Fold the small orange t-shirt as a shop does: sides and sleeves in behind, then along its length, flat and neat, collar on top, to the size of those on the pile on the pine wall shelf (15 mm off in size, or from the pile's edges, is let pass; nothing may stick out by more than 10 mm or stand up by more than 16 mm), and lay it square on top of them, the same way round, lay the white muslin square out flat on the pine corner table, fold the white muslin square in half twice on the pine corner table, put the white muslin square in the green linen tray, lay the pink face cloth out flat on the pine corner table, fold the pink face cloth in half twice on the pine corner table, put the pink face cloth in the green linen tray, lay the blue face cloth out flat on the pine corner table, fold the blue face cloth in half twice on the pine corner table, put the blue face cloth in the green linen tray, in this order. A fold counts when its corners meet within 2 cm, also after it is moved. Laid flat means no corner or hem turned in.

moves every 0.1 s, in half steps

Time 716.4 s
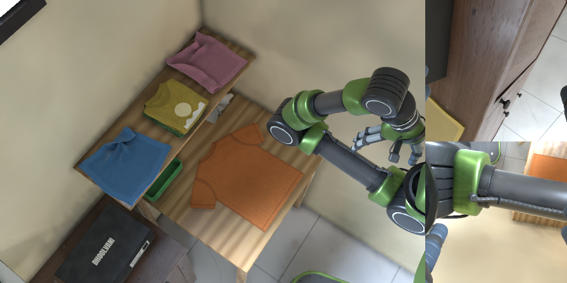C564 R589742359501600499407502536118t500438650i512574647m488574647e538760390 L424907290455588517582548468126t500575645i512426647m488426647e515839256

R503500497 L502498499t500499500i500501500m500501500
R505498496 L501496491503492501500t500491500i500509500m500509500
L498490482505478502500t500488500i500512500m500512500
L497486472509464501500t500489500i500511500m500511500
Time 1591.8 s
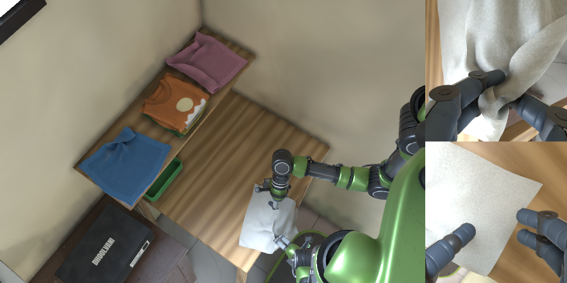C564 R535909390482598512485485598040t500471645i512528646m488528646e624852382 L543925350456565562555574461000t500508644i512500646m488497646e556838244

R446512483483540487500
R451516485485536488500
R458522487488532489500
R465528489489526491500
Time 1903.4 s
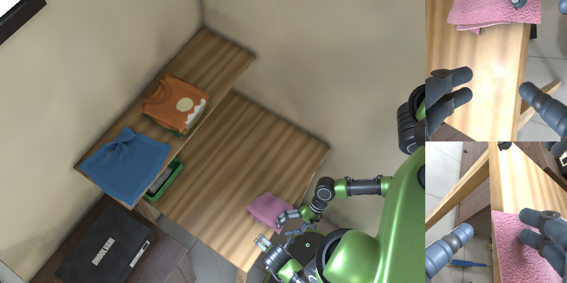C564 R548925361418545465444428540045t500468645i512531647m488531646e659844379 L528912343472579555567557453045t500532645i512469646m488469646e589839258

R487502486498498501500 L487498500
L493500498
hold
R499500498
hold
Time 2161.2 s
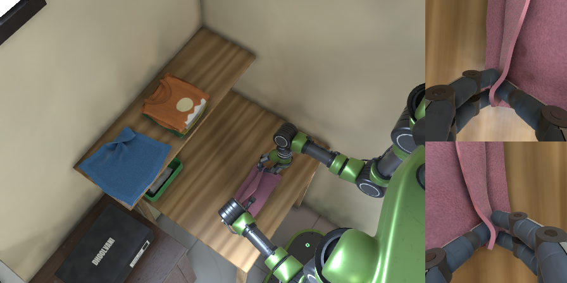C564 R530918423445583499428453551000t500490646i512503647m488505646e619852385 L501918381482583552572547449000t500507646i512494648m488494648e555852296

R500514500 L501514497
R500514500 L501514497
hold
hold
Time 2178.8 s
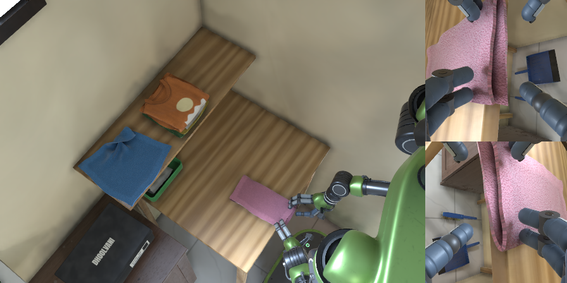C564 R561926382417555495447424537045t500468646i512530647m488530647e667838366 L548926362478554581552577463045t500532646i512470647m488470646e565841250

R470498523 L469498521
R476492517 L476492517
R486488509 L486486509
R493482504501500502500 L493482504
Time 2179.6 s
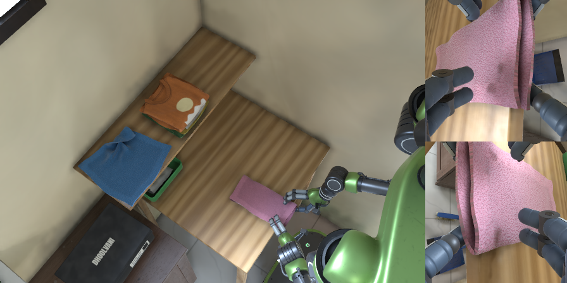C564 R556922385416554495448423537045t500468646i512530647m488530647e665840365 L543922366478554581552577463045t500532646i512470647m488470646e570842253

R497480503 L497480503
R497480503 L497478503
R497480503 L497480503
hold
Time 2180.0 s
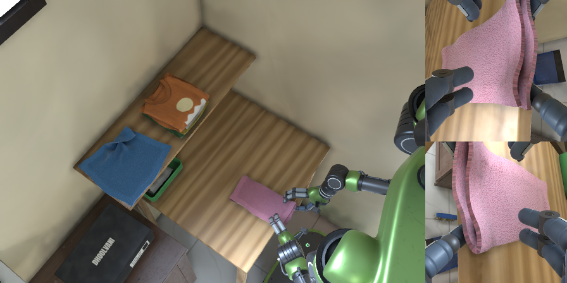C564 R556919386416554495448423537045t500468646i512530647m488530647e665839364 L543919366478554581552577463045t500532646i512470647m488470646e570842252

R498490501
hold
hold
hold
R502502499t500505500i500496500m500495500 Lt500495500i500504500m500504500
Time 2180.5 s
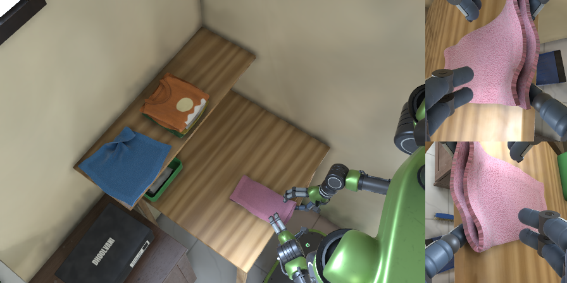C564 R556918386416554495448423537045t500468646i512530647m488530647e665839364 L543918366478554581552577463045t500532646i512470647m488470646e570842252

R502504499i500495500m500494500 L501502497i500505500m500505500
R503506497t500505500i500495500 L503504497t500494500
R503506497t500505500i500495500m500494500 L505506496t500494500i500505500m500505500
R505506496t500505500i500495500m500494500 L505506496t500494500i500505500m500505500
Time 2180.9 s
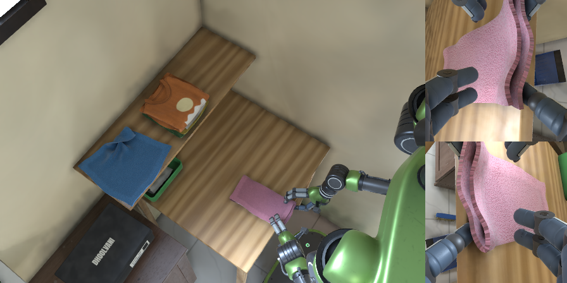C564 R556918386416554495448423537035t500473646i512526647m488525647e666839365 L543918366478554581552577463036t500527646i512474647m488474646e570841252

R506506498t500505500i500495500m500494500 L505506496t500494500i500505500
R504506499t500505500i500495500m500494500 L505506496t500494500i500505500m500505500
R503506497t500505500i500495500m500494500 L503506497t500494500i500505500m500505500
R503506497t500505500i500495500m500494500 L503506497t500494500i500505500
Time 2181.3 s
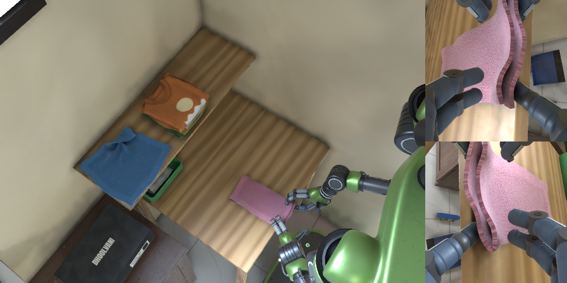C564 R557919385416554495448423537023t500479646i512520647m488518647e666839364 L544919365478554581552577463023t500520646i512480647m488479646e569841251

R505506496t500505500i500495500m500494500 L503506497t500494500i500505500m500505500
R505506496t500505500i500495500m500494500 L506506498t500494500i500505500m500505500
R505506496t500505500i500495500m500494500 L506508498t500494500i500505500
R503506497t500505500i500495500m500494500 L505508496t500494500i500505500m500505500
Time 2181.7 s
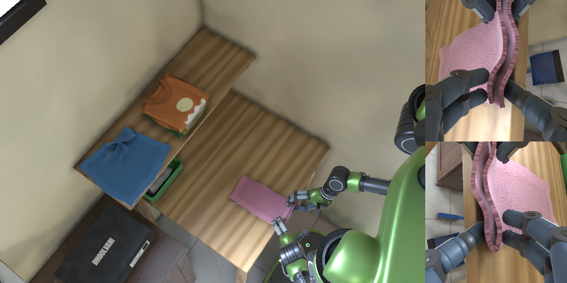C564 R557920384416554495448423537012t500485646i512515647m488512647e666839365 L544920365478554581552577463011t500513646i512485647m488485646e569841251

R504506499t500506500i500495500m500494500 Lt500494500i500505500m500505500
R506506498t500506500i500495500m500494500 L505506496t500494500i500505500m500505500
R506506498t500506499i500495500m500493499 L505506496t500494500i500505500m500505500
R505506496t500503499i500494500m500492499 Lt500493499i500506500m500506500
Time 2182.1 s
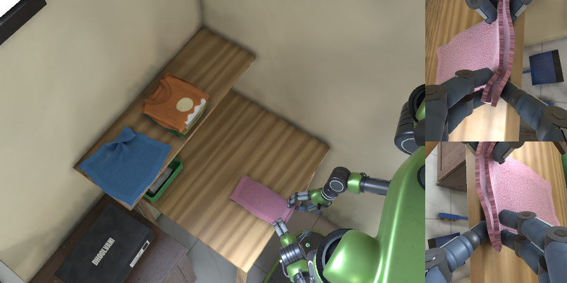C564 R558922384416554495448423537004t500488647i512510647m488508648e667838365 L545922364478554581552577463002t500508647i512489648m488488647e568841251

Ri500493499m500494498 L504504499t500497498i500507499m500507499
Ri500492499m500496498 Li500509499m500508499
Ri500492499 Lt500497498i500504498m500509498
Rt500505498i500496498m500494497
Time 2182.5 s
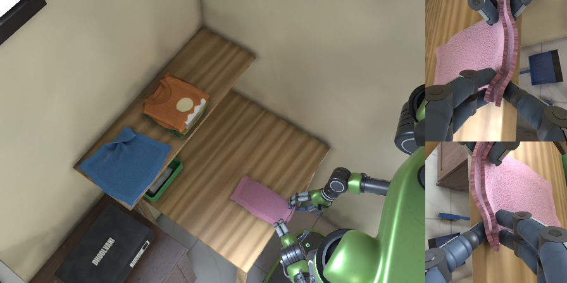C564 R558922384416554495448423537003t500487647i512507648m488508648e667838365 L545922364478554581552577463002t500511647i512491648m488492648e568841250

Rt500510496i500494496m500490496 Li500505498m500504498
Rt500515494i500490495m500486495 Lt500490496i500509497m500507497
R500502500t500517492i500487494m500484493 L500500500t500486493i500513495m500511495
Lt500483492i500515494m500514494
Rt500513495i500491496m500488495 Lt500483492
Rt500511496i500492497m500490496
Rt500509496i500493497
Rt500510496
Rt500512495i500491496m500489495
Rt500513495i500490496m500488495
Rt500514494i500489495m500487494
Rt500515493m500486494
Rt500516492i500488494m500485493
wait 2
R499496503497500499500t500514494i500490496m500487494 L496496501
R495490504t500511496i500493497m500490496 L495492504497500499500
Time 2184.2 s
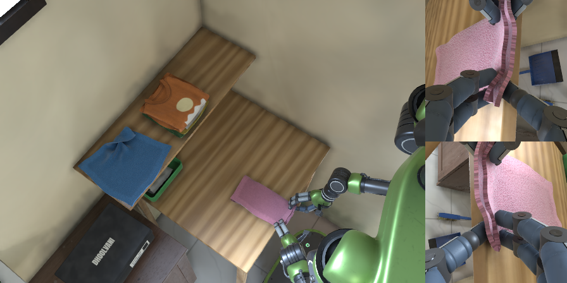C564 R558922384416554495448423537002t500488646i512507647m488507648e667838365 L545922364478554581552577463000t500509647i512493648m488492648e568841250

R492486507497500497500t500509497i500494498 L491488505497500497500
R490484508m500491496 L492484507
R488484508499500496500 L490484508497500497500
R488484508499500496500 L488484508497500497500
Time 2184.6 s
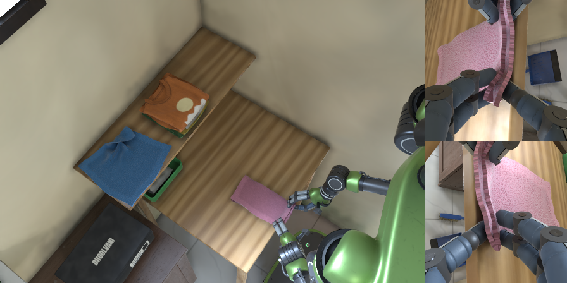C564 R557920385417556494447425538002t500488646i512507648m488506648e666839364 L544920365478556580553575462000t500509647i512493648m488492648e569841251

R484482510496500495500 L484482510496500495500
R483482512496500495500 L485482511
R481480513496500495500 L481480513496500495500
R479480513496500495500 L479480513496500495500
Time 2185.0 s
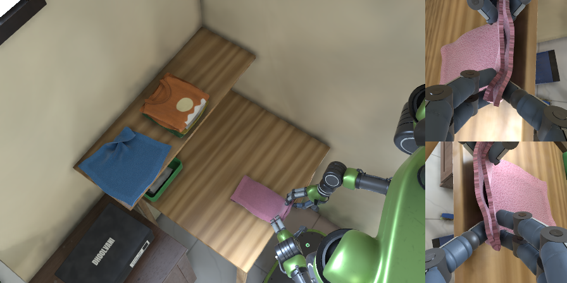C564 R555917386419558493445427539002t500488646i512507648m488506648e663840364 L542917367480558579555573461000t500509647i512493648m488493648e572842254

R475478515496500493500 L477478514496500493500
R474476517496500493500 L476476517496500493500
R472474518495500491500 L474474517496500493500
R469472521493500492500 L473472520495500491500
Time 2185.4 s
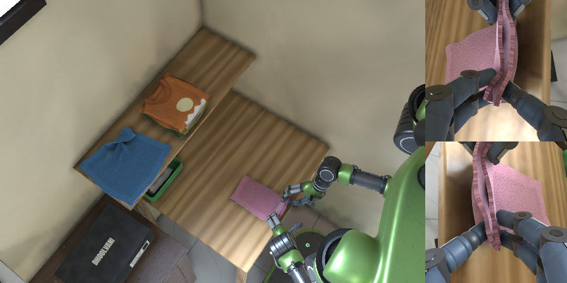C564 R551914389421560491442430541002t500488646i512507648m488506648e659842365 L538914369482560578558570459000t500509647i512493648m488493648e574844258

R467470522493500492500 L470470519493500492500
R465468522493500492500 L469470521493500492500
R465466522495500491500 L467468522493500492500
R463464523495500491500 L465466522492500490500
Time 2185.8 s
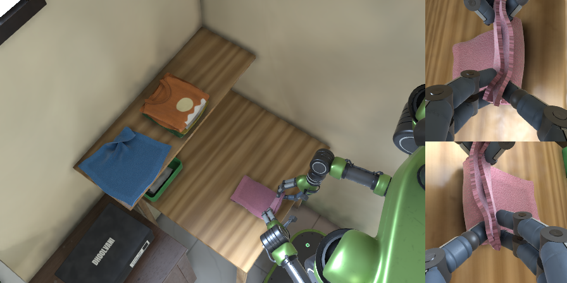C564 R546909392424564489439434544002t500488647i512507648m488506648e653845367 L534909372485564576561566457000t500509647i512493648m488493648e574846264

R463464523492500490500 L465464522492500490500
R462466524492500490500 L463466523492500490500
R462468526492500490500 L463470523492500490500
R462474526492500490500 L463476523492500490500
